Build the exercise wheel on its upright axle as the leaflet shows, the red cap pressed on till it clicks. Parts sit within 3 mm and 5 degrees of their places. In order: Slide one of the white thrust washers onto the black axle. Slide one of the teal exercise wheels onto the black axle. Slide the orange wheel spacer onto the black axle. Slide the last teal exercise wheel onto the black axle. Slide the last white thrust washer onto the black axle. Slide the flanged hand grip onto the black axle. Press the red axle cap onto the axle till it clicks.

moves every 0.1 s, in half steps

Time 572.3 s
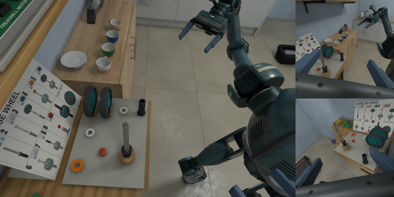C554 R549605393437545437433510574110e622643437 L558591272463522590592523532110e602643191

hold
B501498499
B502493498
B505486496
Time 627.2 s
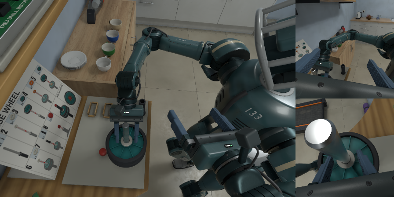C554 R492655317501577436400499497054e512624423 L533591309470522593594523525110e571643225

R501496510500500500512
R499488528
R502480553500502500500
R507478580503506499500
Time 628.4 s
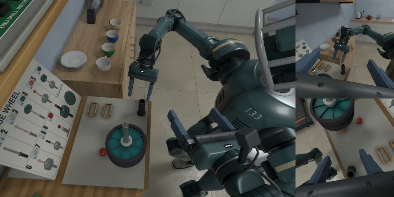C554 R502652366484584449405500530066e541621461 L533591309470522593594523525110e571643225

R532554586509522496500
R528568572507516497500
R520570548504510498500
R510560522
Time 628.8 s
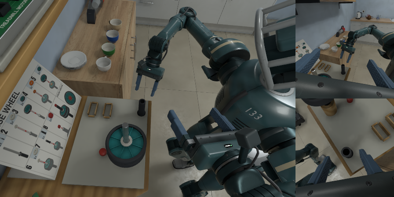C554 R507666381479587455409500542066e558623470 L533591309470522593594523525110e571643225

R502540504
R499518497
R499504497
hold
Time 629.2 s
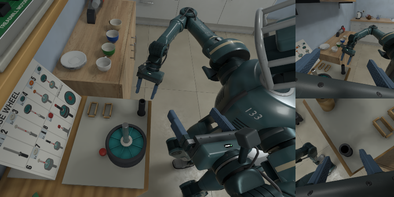C554 R508671381479587455409500542066e558623470 L533591309470522593594523525110e571643225

hold
R497518493502500501500
R494536487
R492546483
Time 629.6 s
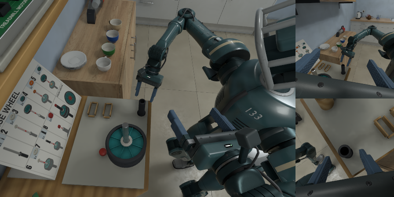C554 R507676380479587456409499542066e556624469 L533591309470522593594523525110e571643225

R492546483502502501500e473504490
R493544484
R492538486
R496532488
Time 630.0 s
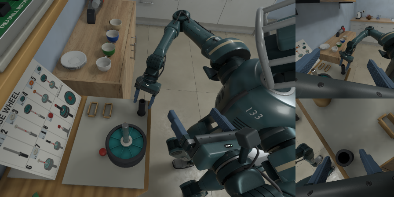C554 R505685376478587457410498543066e551626467 L533591309470522593594523525110e571643225

R496522491
R499512494
hold
hold
R500500500500500500460
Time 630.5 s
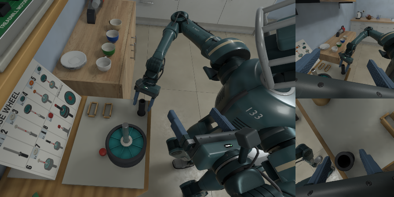C554 R505687375478587457410498543066e549627466 L533591309470522593594523525110e571643225

R500500500500500500460
R500500500500500500460
R500500500500500500460
R500500500500500500460
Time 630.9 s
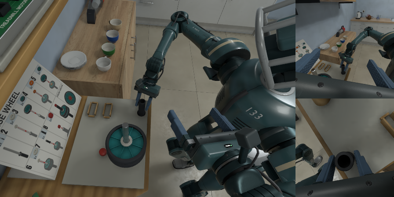C554 R505687375478587457410498543038e549627466 L533591309470522593594523525110e571643225

R500500500500500500462
hold
hold
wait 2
R500476500
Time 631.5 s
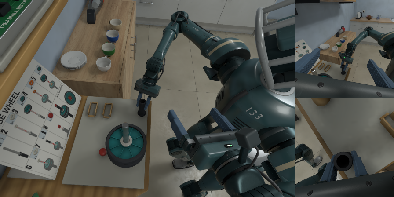C554 R505687375478587457410498543031e549627466 L533591309470522593594523525110e571643225

R498446499
R496418495500498500500
R495400492500496500500
R494392487500494500500
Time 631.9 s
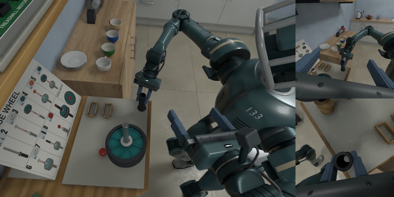C554 R504671375478587456409498542031e549624466 L533591309470522593594523525110e571643225

R490392482498492499500
R489394476498490499500
R489394472500488500500e455470470
R488394467500488500500e449464461
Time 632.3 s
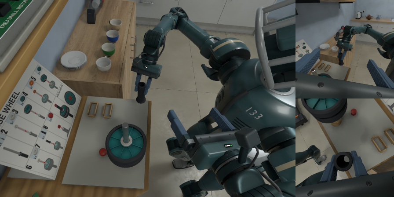C554 R503649370482587455406499535031e542619461 L533591310470522593594523525110e571643225

R487396461500488500500e444464453
R485402456500486500500e445464449
R483404452500486500500e446458443
R481408443500488500500e447454434
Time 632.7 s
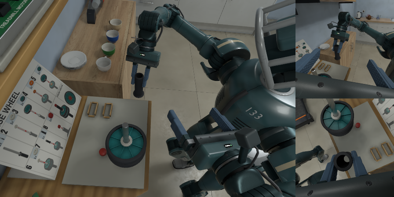C554 R500627361487587453403499526031e530611450 L533591309470522593594523525110e571643225

R482414435500488500500e449452426
R481424425500488500500e454452419
R481434417499490502500
R480450407499490502500
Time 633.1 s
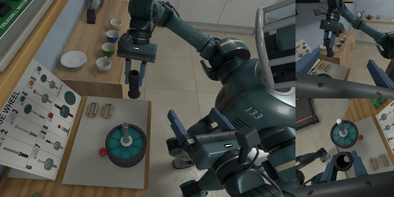C554 R496610346491588453401500517031e520601433 L533591309470522593594523525110e571643225

R481466406499492502500
R484482419500494500500
R489494442
R495500471
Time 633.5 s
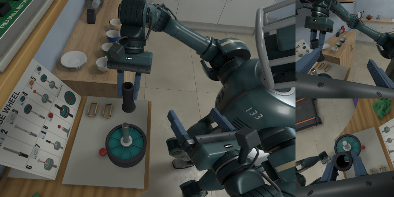C554 R493605329494588453401500512031e515596416 L533591309470522593594523525110e571643225

R498500492497500501500
hold
hold
R498502480
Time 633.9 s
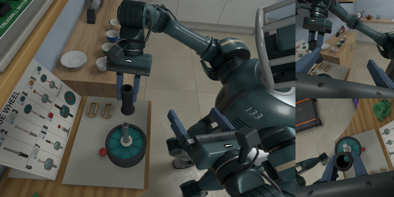C554 R493605328494587451401499512031e515596416 L533591309470522593594523525110e571643225

R495504459
R494508449499500502500
R494514454
R496518472
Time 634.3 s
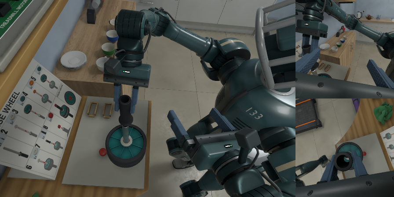C554 R492607318493587451401499512031e513595408 L533591309470522593594523525110e571643225

R499522490
R501522498
R500524500
R500538500
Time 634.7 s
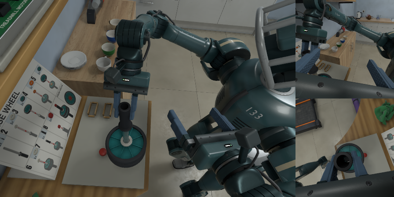C554 R491611317493587451401499512031e513598408 L533591309470522593594523525110e571643225

R501558503
R501580503
R502590501e495538520
R502586501
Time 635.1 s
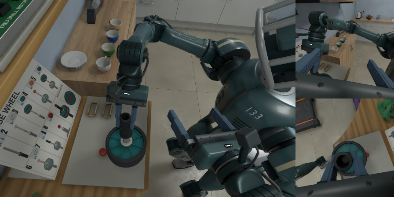C554 R491627317493587451401499512031e511605412 L533591309470522593594523525110e571643225

R501570503
R501548503
R500528500
R501512498
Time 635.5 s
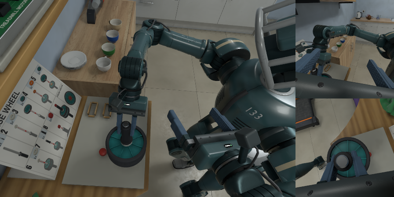C554 R491638317493587451401499512031e511610415 L533591309470522593594523525110e571643225

hold
hold
hold
R500502500500500500514
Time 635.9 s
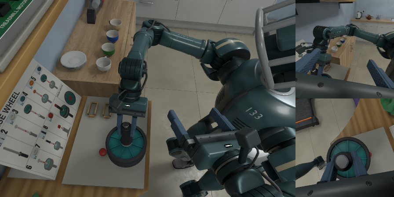C554 R491639317493587451401499512031e511611415 L533591309470522593594523525110e571643225

hold
hold
hold
R501492510500500500512
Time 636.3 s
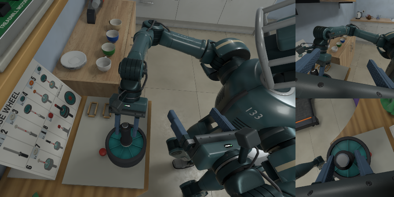C554 R491639317493587451401499512050e511611415 L533591309470522593594523525110e571643225

R503480525
R494476548500498500500
R478480569501492498500
R456500574501486498500
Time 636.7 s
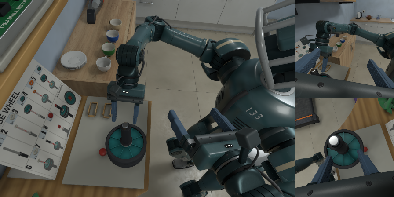C554 R489635329495587451400499508057e513610422 L533591309470522593594523525110e571643225

R438530562500482500500
R430560541500478500500
R431576523500474500500
R439588507498472499500
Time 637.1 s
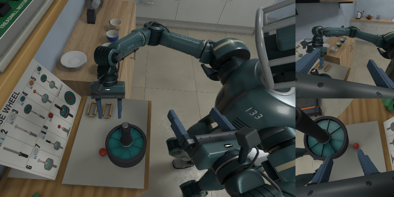C554 R474648336504587451400500491057e513618424 L533591309470522593594523525110e571643225

R447594495497472501500
R456598484499474502500
R464598478501476503500
R473600471499478502500
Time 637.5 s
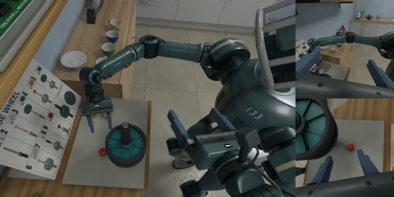C554 R465668333513586451404499473057e510628414 L533591309470522593594523525110e571643225

R480602468499480502500
R488590469500486500500
R494568475
R498540485
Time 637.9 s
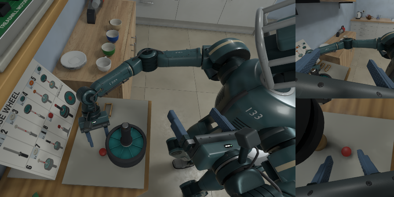C554 R463685327518586452406500465057e509636403 L533591309470522593594523525110e571643225

R500516496501500503500
hold
R500500500500500500500
hold
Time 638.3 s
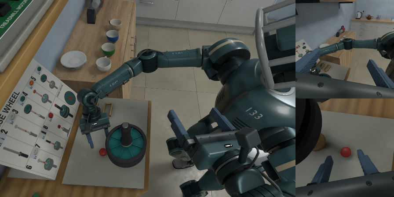C554 R463686326517586452407499464057e510637402 L533591309470522593594523525110e571643225

hold
R504518490
R507538481500498500500
R508550479
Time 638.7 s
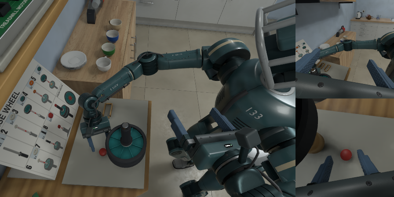C554 R464692324518586453407500464057e510639400 L533591309470522593594523525110e571643225

R505548484
R504542490
R503532495
R502518497
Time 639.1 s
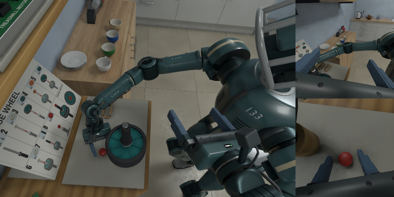C554 R465700322518586453407500464057e511643397 L533591309470522593594523525110e571643225

hold
hold
R500500500500500500460
R499500502500500500460
